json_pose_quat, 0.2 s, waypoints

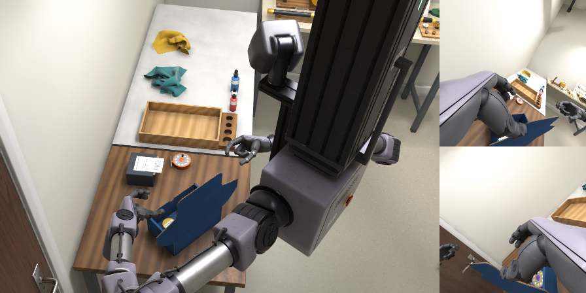R 343 -163 319, 5 98 -19, 100 -5 0, 50, tips 15 14 124, 23 79 125, 5 79 125, -11 40 66, -27 37 60. L 379 217 412, -16 -85 -50, -98 19 0, 61, tips 15 -8 124, 24 -85 126, 5 -84 125, -11 -40 66, -27 -37 60. Base. Camera -229 787 1562, 38 -56 -73, -79 -61 6
{"right": {"position": [0.343, -0.163, 0.319], "rotation": [0.439, -0.560, -0.531, -0.460], "gripper": 0.050, "thumb": [0.015, 0.014, 0.124], "index": [0.023, 0.079, 0.125], "middle": [0.005, 0.079, 0.125], "ring": [-0.011, 0.040, 0.066], "little": [-0.027, 0.037, 0.060]}, "left": {"position": [0.379, 0.217, 0.412], "rotation": [0.385, 0.552, -0.668, 0.318], "gripper": 0.061, "thumb": [0.015, -0.008, 0.124], "index": [0.024, -0.085, 0.126], "middle": [0.005, -0.084, 0.125], "ring": [-0.011, -0.040, 0.066], "little": [-0.027, -0.037, 0.060]}, "base": [0.000, 0.000, 0.000]}

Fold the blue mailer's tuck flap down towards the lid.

{"right": {"middle": [0.005, 0.078, 0.125], "ring": [-0.011, 0.040, 0.067]}, "left": {"gripper": 0.062, "index": [0.024, -0.084, 0.125]}, "base": [-0.005, 0.030, -0.024]}
